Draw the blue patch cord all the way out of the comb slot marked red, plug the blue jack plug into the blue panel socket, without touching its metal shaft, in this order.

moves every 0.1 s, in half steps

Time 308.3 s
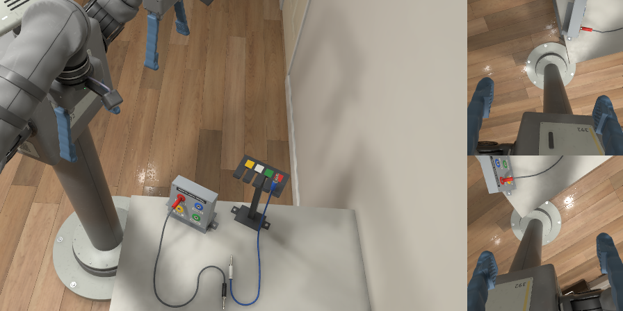C556 R442670372500600500456500410124e402641309 L475663432500600500456500410124e482627509

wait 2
R502500501502502499500
R507500502502508501500
R511498503504514501500
R516498506507520502500
R521498509511524503500
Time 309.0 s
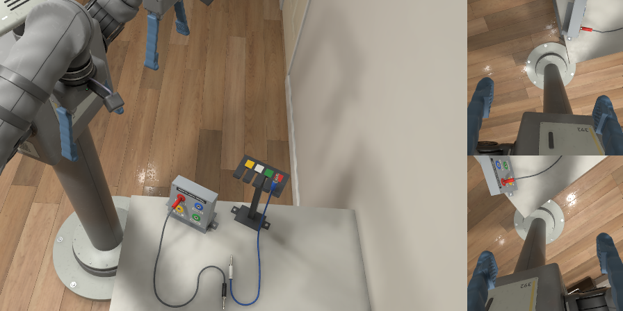C556 R444669373500600502451502413124e404642309 L475663432500600500456500410124e482627509

R528498511514532505500
R534498511516538506500
R541496514517544508500
R545496515519550509500
R550498516522556513500
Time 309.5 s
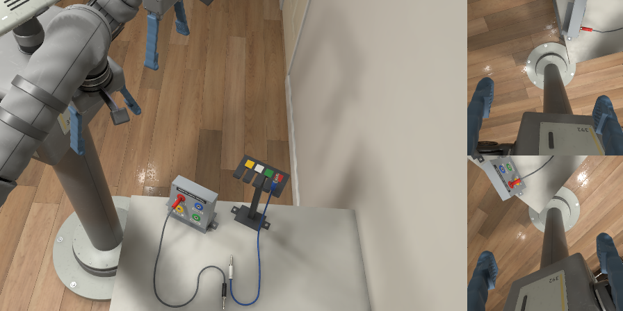C556 R451669375497599513429507430124e409645308 L475663432500600500456500410124e482627509

R554498516525562514500
R560498515526568520500
R566500515527572524500
R571502516529576530500
R574504513528580534500
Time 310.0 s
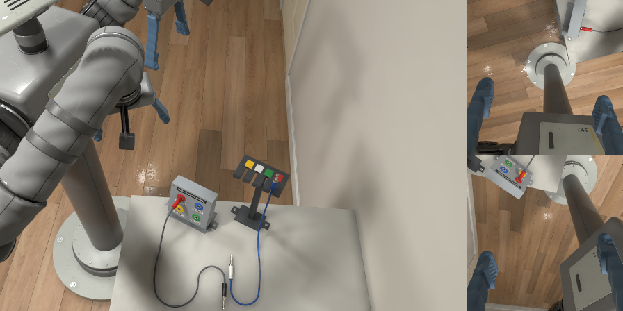C556 R461668378494595530406505465124e417652308 L475663432500600500456500410124e482627509

R578504512529584540500
R584506511531586545500
R587510508532588549500
R590514505532590556500
R591518500531590562500
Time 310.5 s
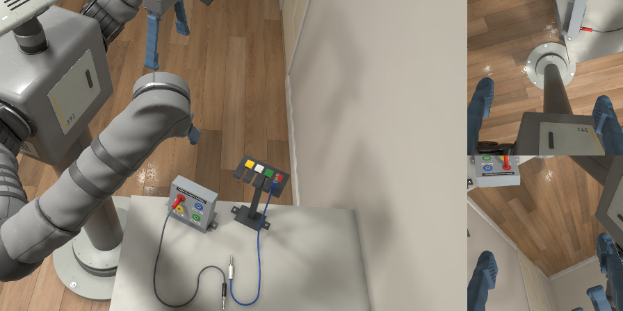C556 R479670380492583555407473526124e426663307 L475663432500600500456500410124e482627509

R595522497533588568500
R596526495532588574500e538572502
R597530490534586578500e536576505
R596536486535584582500e535578505
R597542482533580584500e530578504
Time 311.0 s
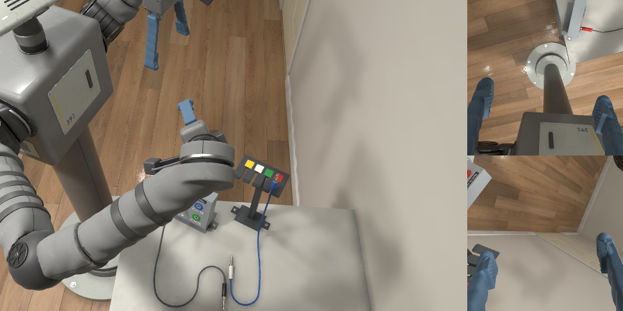C556 R498675379494564577461428557124e433676308 L475663432500600500456500410124e482627509

R594546479534576586500e526576505
R592552473534572588500e522576506
R588556472535568590500e519574507
R585560469535564590500e515572508
R580564468534560588500e513570509
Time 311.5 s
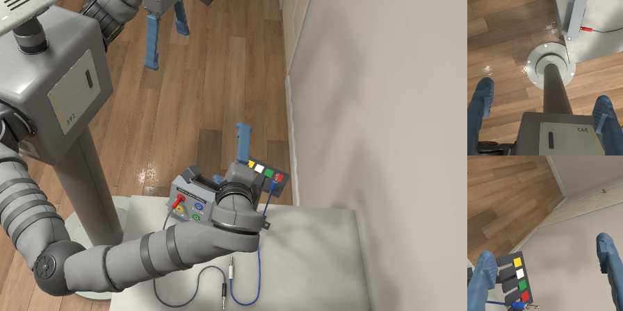C556 R516685374503543590537416539124e438691310 L475663432500600500456500410124e482627509

R574566466534554586500e511568509
R570570467533550582500
R563570466534546578500
R557570466532542574500
R549568468531536568500
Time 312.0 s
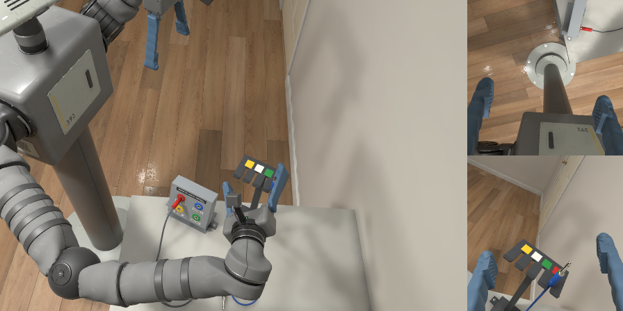C556 R530698368515527595585448501124e440703312 L475663432500600500456500410124e482627509

R544564470527532563500e503548512
R538558473526528557500
R533552477522524550500
R525548479520520542500
R520540482516516535500
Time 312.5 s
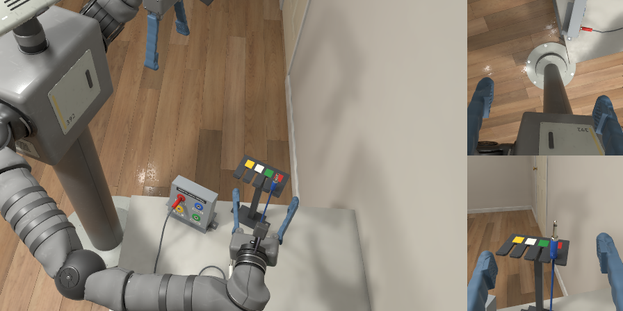C556 R537710362524518595597486478124e440711314 L475663432500600500456500410124e482627509

R515532486513512525500
R512520491509508518500
R507512494505506511500
R503506497
hold
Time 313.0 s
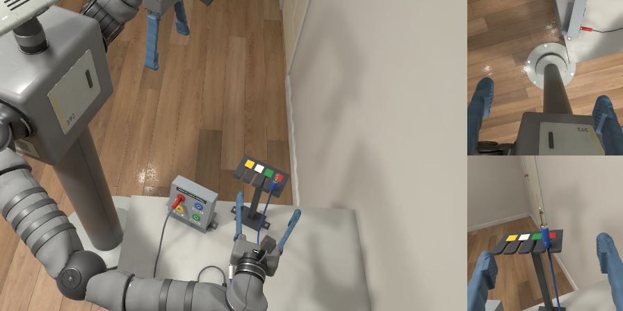C556 R540714361528515595596500472124e440714314 L475663432500600500456500410124e482627509

hold
hold
R506502523500500500460
R514506546500500500460
R519510563500500500460
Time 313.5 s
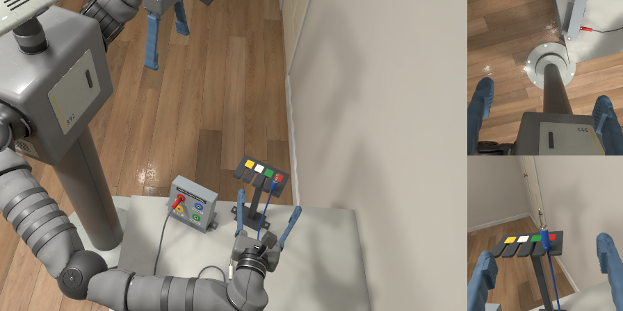C556 R541715364528515595596500471119e440715315 L475663432500600500456500410124e482627509

R520512567
R519512561500500500460
R516510552500500500460
R514510544500500500460
R509508535499500498460
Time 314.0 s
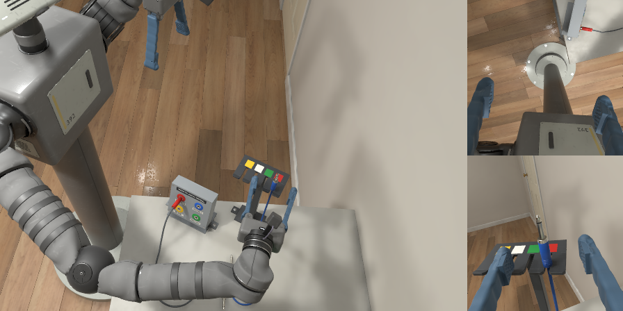C556 R544717376528515595596500472075e443717319 L475663432500600500456500410124e482627509

R506506523500500500460
R503502512500500500465
hold
R501500502500500500460
R500500500500500500460
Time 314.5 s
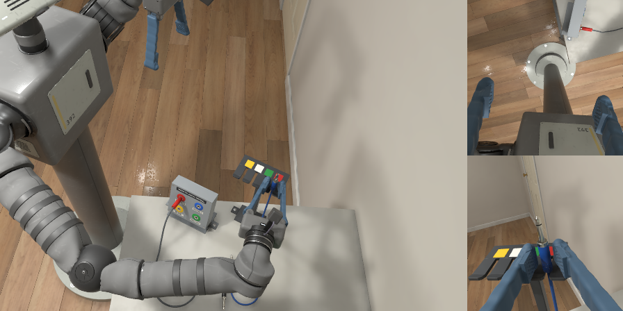C556 R545717378528515595596500472012e444718320 L475663432500600500456500410124e482627509

R500500500500500500480
hold
R500500500
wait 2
R496490493
R492482486
R483480467
R476484449496500501500
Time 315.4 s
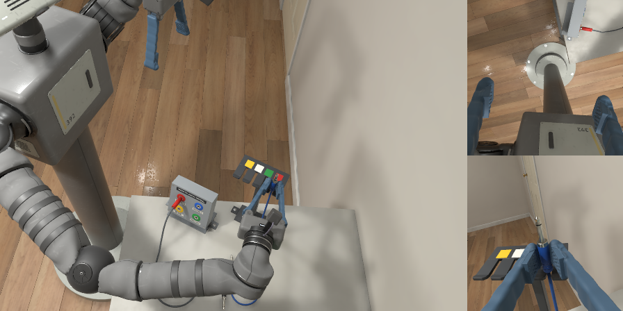C556 R544716376528515595596500472011e443717318 L475663432500600500456500410124e482627509

R467492430488502503500
R462498421481502505500
R464502427479502506500
R469504440479502506500
R480502464
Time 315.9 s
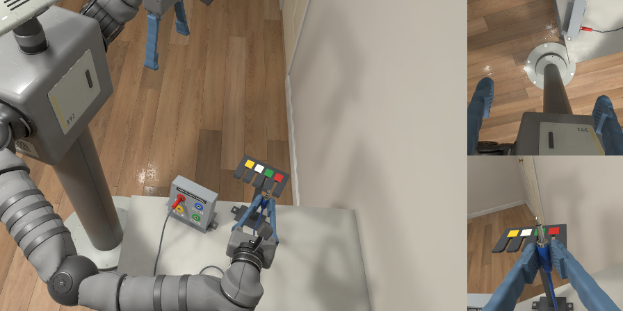C556 R537715362529526592595500470011e436712311 L475663432500600500456500410124e482627510

R490502480
hold
hold
hold
hold
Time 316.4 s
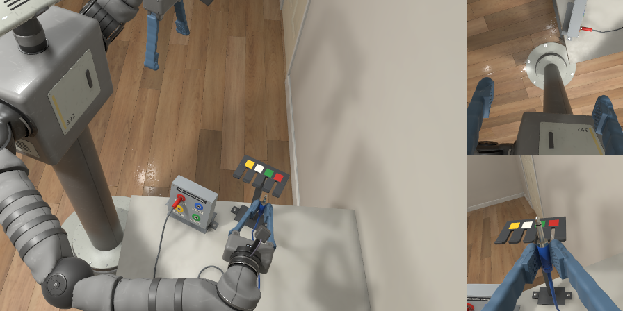C556 R536715359529529591595500470011e435710309 L475663432500600500456500410124e482627509

R487514497488502503500e485502490
R471526493477504508500
R455538487466506511500
R446546486458506513500
R442552487454506513500
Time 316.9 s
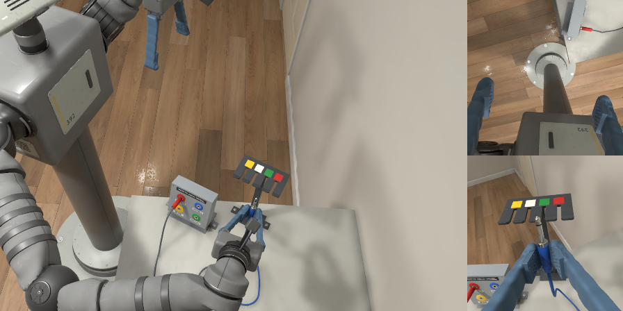C556 R529721358530547583594499467011e429709305 L475663432500600500456500410124e482627509

R442554491452506515500
R441556495452506515500
R442556499452506515500
R443558503452504515500
R443558505454506514500
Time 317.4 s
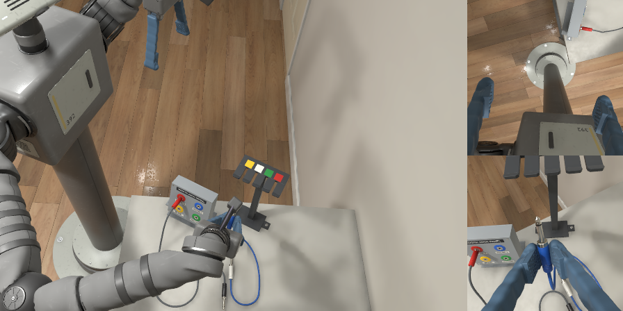C556 R519731357527572564593497464011e421703299 L475663432500600500456500410124e482627509

R444558507454506514500
R444558507452506515500
R443558511452506515500
R443558511452506515500
R443558513452506515500
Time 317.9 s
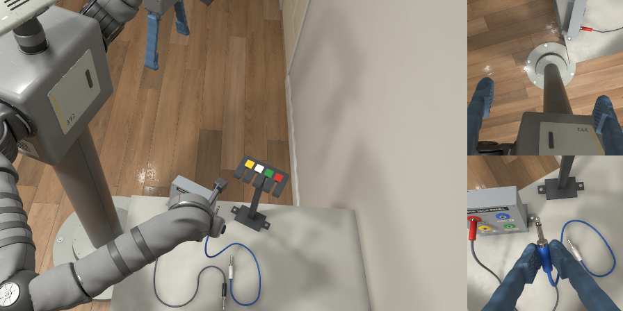C556 R506744359521592534592493461011e420697298 L475663432500600500456500410124e482627509

R443558513452506515500
R446558515452506515500
R448556514452506515500
R450554516452506515500
R450554516452506515500
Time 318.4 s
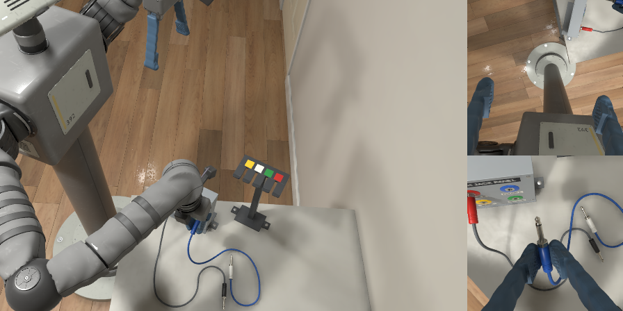C556 R496756362512599501591490460011e427692302 L475663432500600500456500410124e482627509

R455550516452506515500
R460548519452506515500
R471544522452508513500
R482540526454506513500
R495530526458506511500
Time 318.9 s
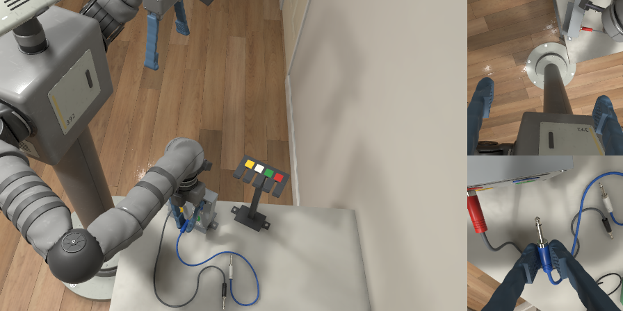C556 R489765366503596472590485460011e443687315 L475663432500600500456500410124e482627509

R505522526463504510500
R507512519477504506500
hold
hold
R501500502498500501500
